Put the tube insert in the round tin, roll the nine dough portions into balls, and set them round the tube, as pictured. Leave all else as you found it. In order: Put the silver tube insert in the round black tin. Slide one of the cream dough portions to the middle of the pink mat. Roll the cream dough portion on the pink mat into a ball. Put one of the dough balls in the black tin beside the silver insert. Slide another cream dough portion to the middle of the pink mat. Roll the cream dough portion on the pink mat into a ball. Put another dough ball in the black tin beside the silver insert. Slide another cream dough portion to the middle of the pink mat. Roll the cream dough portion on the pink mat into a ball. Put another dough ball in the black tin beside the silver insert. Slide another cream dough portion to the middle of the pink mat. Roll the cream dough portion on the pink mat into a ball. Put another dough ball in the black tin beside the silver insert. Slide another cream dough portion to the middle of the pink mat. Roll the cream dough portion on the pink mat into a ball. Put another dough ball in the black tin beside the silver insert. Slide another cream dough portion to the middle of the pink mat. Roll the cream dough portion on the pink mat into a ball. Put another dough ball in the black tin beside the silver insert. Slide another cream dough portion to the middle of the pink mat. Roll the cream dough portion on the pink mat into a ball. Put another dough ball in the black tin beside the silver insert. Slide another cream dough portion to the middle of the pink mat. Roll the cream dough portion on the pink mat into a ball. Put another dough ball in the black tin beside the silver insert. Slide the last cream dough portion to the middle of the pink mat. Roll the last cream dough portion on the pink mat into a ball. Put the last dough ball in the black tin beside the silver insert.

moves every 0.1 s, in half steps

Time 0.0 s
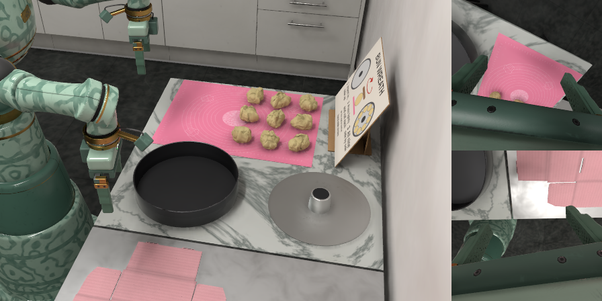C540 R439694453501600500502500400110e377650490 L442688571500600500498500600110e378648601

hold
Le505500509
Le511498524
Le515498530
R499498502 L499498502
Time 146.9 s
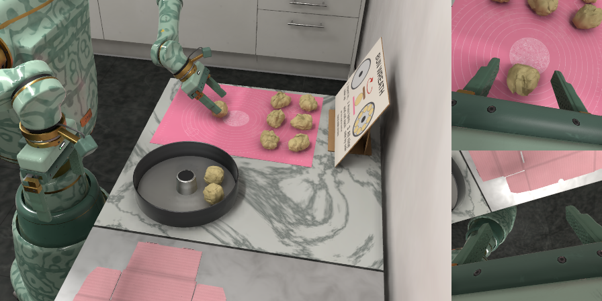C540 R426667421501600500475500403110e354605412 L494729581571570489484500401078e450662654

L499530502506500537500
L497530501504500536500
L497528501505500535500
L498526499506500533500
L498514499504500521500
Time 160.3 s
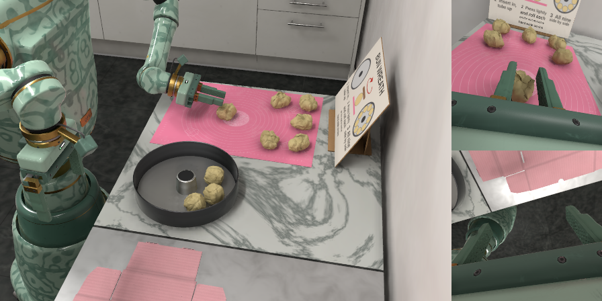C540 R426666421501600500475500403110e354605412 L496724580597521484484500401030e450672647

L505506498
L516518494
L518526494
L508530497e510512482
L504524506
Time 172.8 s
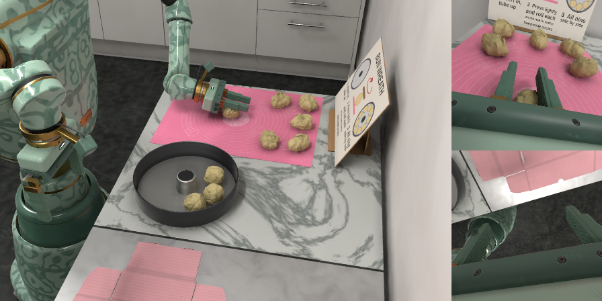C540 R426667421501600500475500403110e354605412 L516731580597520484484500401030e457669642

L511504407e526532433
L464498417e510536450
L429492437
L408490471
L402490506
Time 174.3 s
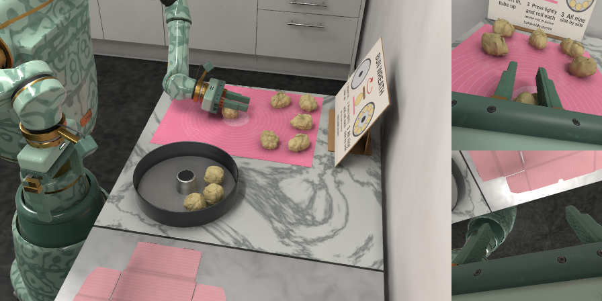C540 R426667421501600500475500403110e354605412 L515731581597520484484500401030e456669643

L510480481e514490488
L497464492
L462470482
L428484469
L414490463
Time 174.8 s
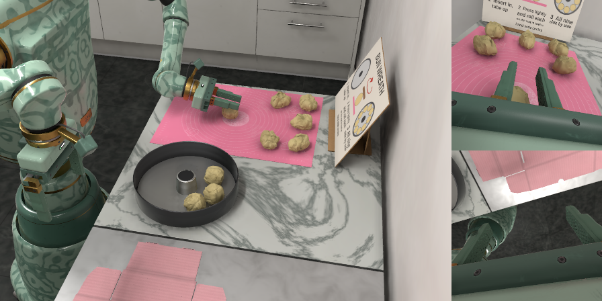C540 R426667421501600500475500403110e354605412 L505725575596521484484500401030e456670642

L419490465
L449494476
hold
L498500499
hold
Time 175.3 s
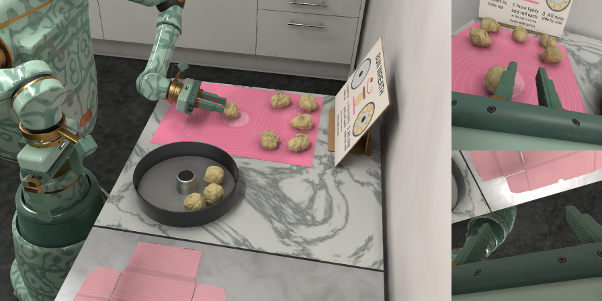C540 R426666421501600500475500403110e354605412 L497724571597521484484500401030e454675641

L502500505e504494500
L522504531e504476515
L538510553e499466528
L528522540
L509530519
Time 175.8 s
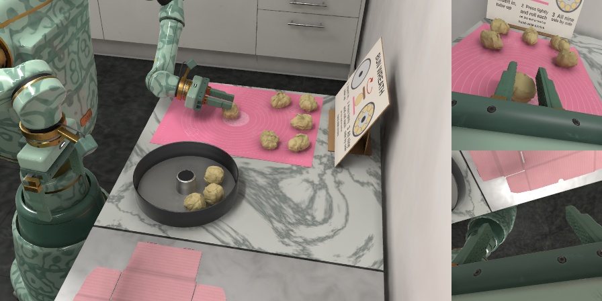C540 R426666421501600500475500403110e354605412 L502727579597520484484500401030e454671644

L508518523
L520500539
L549500547
L579506540
L594510510e530484476
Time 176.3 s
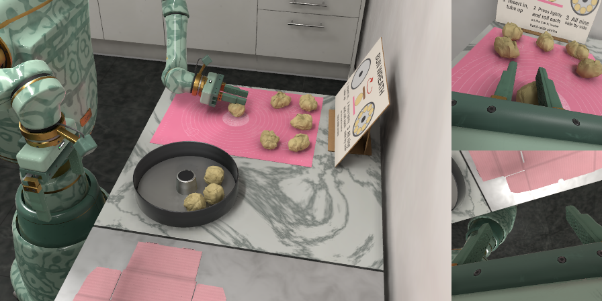C540 R426666421501600500475500403110e354605412 L516729589597520484484500401030e454666647

L592512474e543498451
L569512436
L535512413
L489502408
L445490420
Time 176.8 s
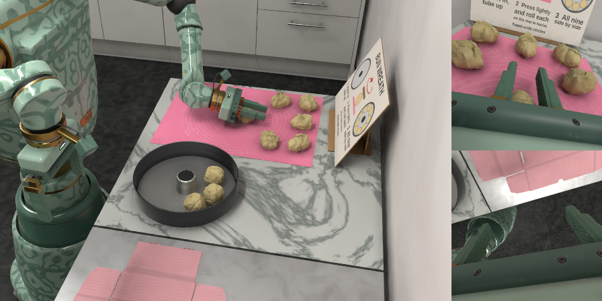C540 R426667421501600500475500403110e354605412 L527731572597521484484500401030e463671632

L415486450e491524490
L400490485e479522513
L404492526e468514539
L420492559e462498558
L458494582e467476566
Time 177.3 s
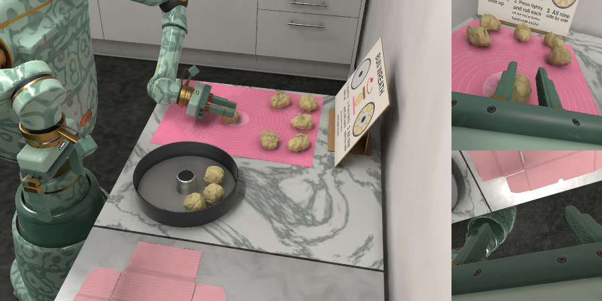C540 R426666421501600500475500403110e354605412 L503728575596521484484500401030e456674639

L499498593e474462561
L545502578e490460539
L578508553e506468511
L594510514e523484482
L593512477e536500457
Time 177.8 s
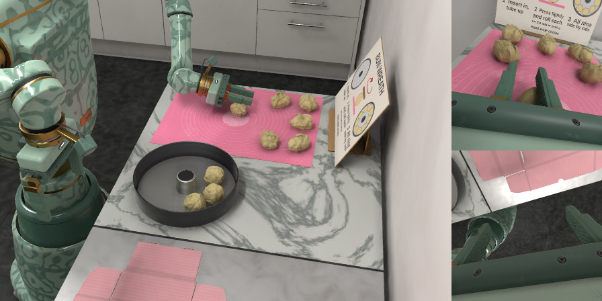C540 R426666421501600500475500403110e354605412 L520730588597520484484500401030e456665646

L573514442e540516437
L542512416e534526430
L495502409e521528440
L454492415e508528460
L421488445e492528488
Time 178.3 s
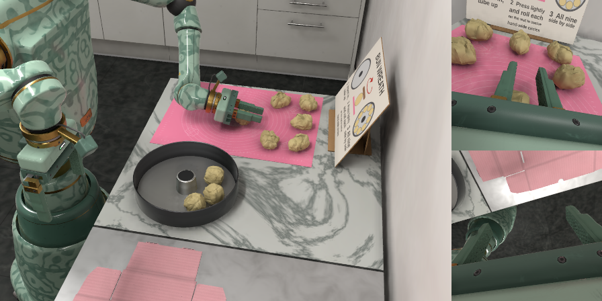C540 R426667421501600500475500403110e354605412 L524731569597521484484500401030e463671631

L402488480e479526513
L403490519e469516537
L416492553e463502556
L453494580e465480566
L492498595e472462564
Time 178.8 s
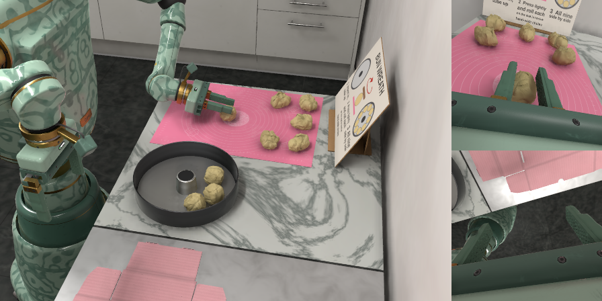C540 R426666421501600500475500403110e354605412 L503728579596521484484500401030e455672642

L538502584
L573506559
L593508522
L596510484
L579512447e542510437
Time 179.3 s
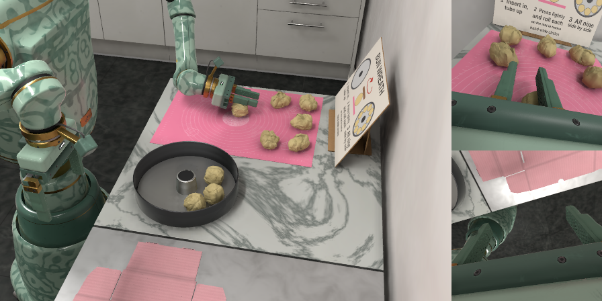C540 R426666421501600500475500403110e354605412 L524730586597520484484500401030e457666644

L552510420e542518427
L504504410e527526437
L460494415e510530456
L430490444e494528482
L418490474e483524504
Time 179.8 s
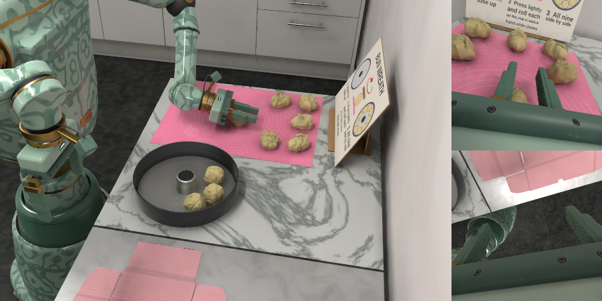C540 R426667421501600500475500403110e354605412 L518730567597521484484500401030e462672631

L432492497e481516514
L453492508
L477480508
L486466503
L459472495
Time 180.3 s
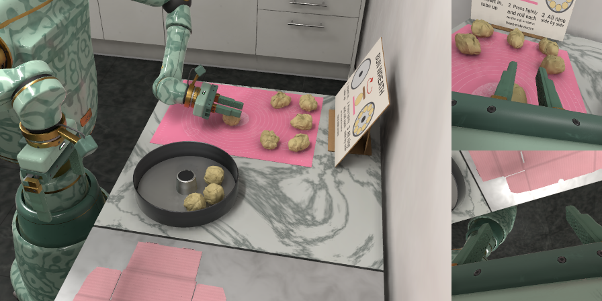C540 R426667421501600500475500403110e354605412 L508724567597521484484500401030e459673636

L429488489
L447498492
hold
hold
L500500500
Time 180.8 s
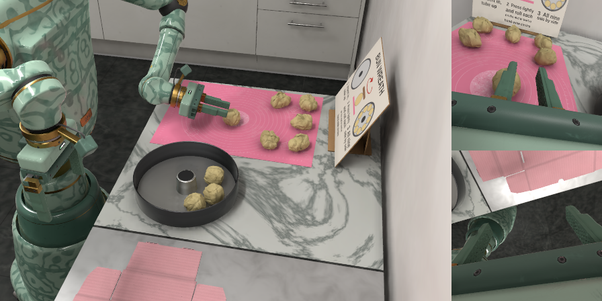C540 R426667421501600500475500403110e354605412 L499724566597521484484500401030e456676636

L504500502
L530506506e513486495
L563514512e521478492
L577518513e521478492
L571518513e517482490
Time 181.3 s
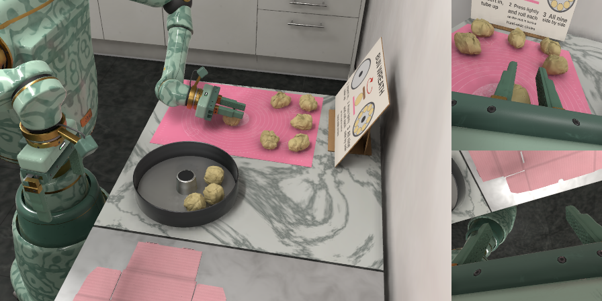C540 R426667421501600500475500403110e354605412 L513727568597520484484500401030e460673635

L542524509
L511528500
L490516478
L476498459
L448490454
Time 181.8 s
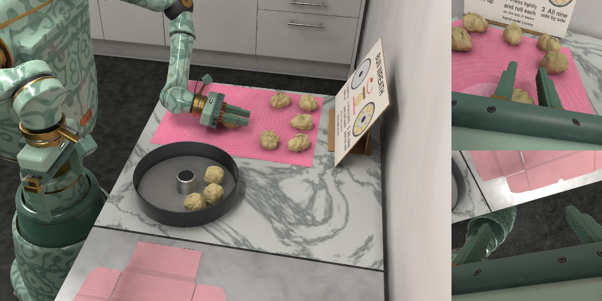C540 R426667421501600500475500403110e354605412 L513730563597520484484500401030e461675630

L417490460e485534485
L403488493e475530509
L405490529e465520535
L430496566e464498559
L463500591e468474569
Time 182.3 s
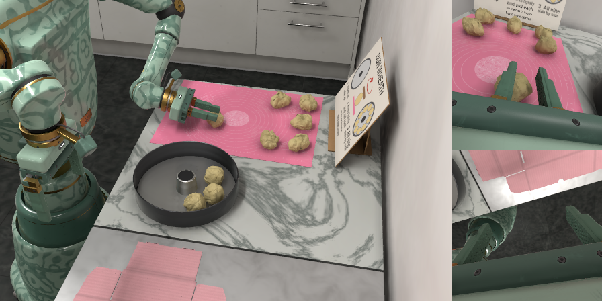C540 R426666421501600500475500403110e354605412 L491728569596521484484500401030e454680636

L513502592e484454563
L556502578e500446546
L586504543e515458515
L597508507e529476484
L590510467
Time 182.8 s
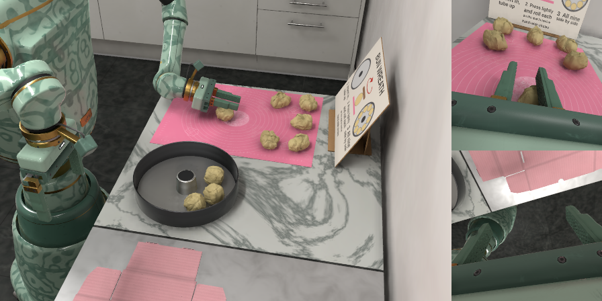C540 R426666421501600500475500403110e354605412 L510730581597520484484500401030e455669644

L570508434
L527504411
L484498406e518534434
L440494427
L410490455
